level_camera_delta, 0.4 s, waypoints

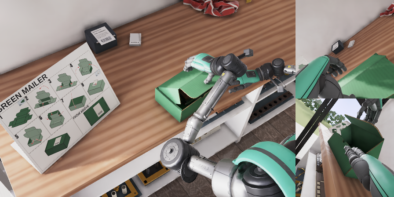R 349 1064 877, -52 85 -6, -84 -53 -15, 31, tips 55 104 75, 27 144 96, 4 155 101, -17 145 98, -39 123 85. L 190 878 818, -12 98 17, 59 21 -78, 60, tips 15 -10 124, 21 -84 125, 4 -84 125, -13 -85 121, -27 -87 109. Base. Camera 1924, -1 78 62, 100 1 0

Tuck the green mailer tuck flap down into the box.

R502509500499500496498t500500501i499500501m501494504r501491509l500500500 L490539512515500513493t500496500i500503500m500501499r500505500l500505500 B500500500
